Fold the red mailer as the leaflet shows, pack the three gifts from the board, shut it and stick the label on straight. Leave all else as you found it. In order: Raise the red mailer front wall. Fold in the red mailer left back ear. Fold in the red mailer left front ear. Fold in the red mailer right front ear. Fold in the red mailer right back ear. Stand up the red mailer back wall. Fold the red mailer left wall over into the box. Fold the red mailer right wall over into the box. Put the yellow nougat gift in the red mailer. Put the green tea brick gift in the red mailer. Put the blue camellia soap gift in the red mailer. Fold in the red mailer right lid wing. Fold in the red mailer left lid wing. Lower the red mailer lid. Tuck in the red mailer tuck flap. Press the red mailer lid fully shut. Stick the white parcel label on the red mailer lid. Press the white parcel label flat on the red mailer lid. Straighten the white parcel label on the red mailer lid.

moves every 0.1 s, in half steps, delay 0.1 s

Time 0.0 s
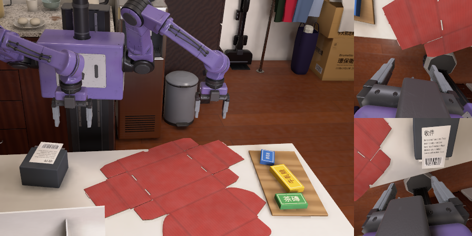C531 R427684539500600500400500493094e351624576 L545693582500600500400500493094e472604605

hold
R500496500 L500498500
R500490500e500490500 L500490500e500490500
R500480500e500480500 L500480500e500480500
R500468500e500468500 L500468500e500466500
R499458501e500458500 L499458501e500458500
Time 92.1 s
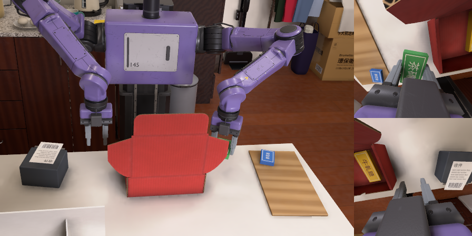C531 R450687518499600500401499483040e394586561 L549694528501600501404501527054e605615585

L377498470499454501500e411474419
L380502470499456501500e407478425
L389524471499460501500e409496431
L408550474499466501500e416514439
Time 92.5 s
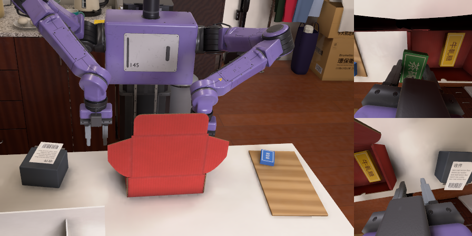C531 R450687518499600500401499483040e394586561 L528695523501600501400501499054e590610570

L440586479e441540451
L472606485499490501500e463556463
L496606490
L505588493
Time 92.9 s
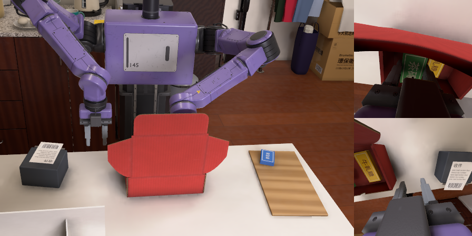C531 R449687518499600500401499483040e394586561 L515707519501600501401501484054e578615560

L503552494
L501524499500500500510
hold
hold
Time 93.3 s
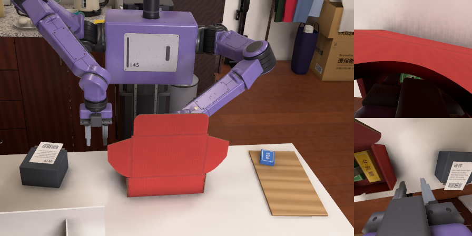C531 R449687518499600500401499483040e394586561 L516719518500600501401500483065e575621558

hold
L501496499
L501474499
L500448500e514474512
L500428500e518464516
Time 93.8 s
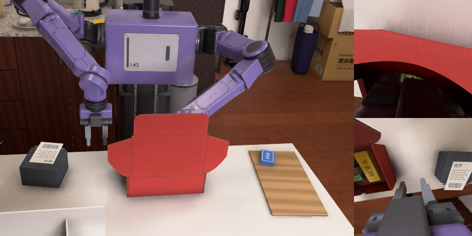C531 R449687518499600500401499483040e394586561 L516718518500600501401500483064e576621558

L501418501e516462518
L510404502500502500500e519452523
L522396504500504500503e531448534
L559416514500510500500e559462549
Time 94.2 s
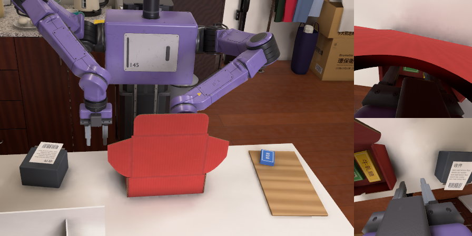C531 R449687518499600500401499483040e394586561 L516704518500600501401500483064e579614561

L595448524500516500500e582484563
L622480532501522501500e595504573
L632494534503522500504e596518580
L632502534501522499500
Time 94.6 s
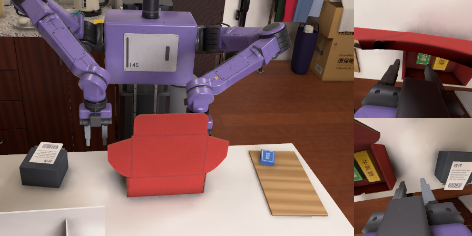C531 R449687518499600500401499483040e394586561 L530692521500600500400500492067e591609572

L632504534501522499500
L630506538501522499500
L630512541501520499500e568542600
L627520549501518499500
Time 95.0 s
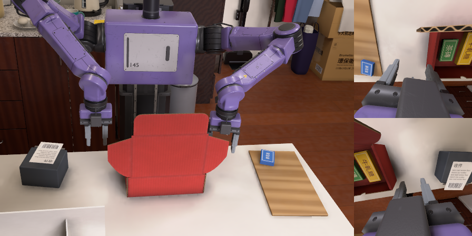C531 R449687518499600500401499483040e394586561 L552692527499600500400499505071e606614587

L622530556501516499503
L616538561501512499500
L612544565501510499500
L611546567500510497500
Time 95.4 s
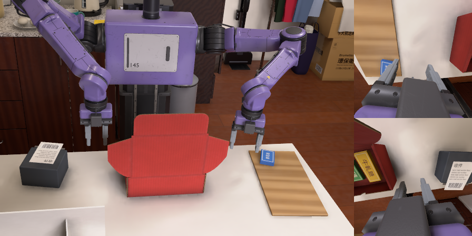C531 R450687518499600500401499483040e394586561 L574696536499600501401499515074e616623607

L608544567500510497500
L595540559501508499500
L576532547501506499500
L547520530501504499500
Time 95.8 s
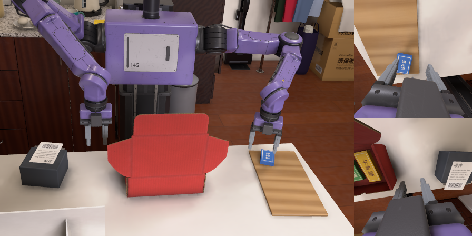C531 R450687518499600500401499483040e394586561 L592704547499600500402499521074e618634626

L522510515
hold
hold
hold
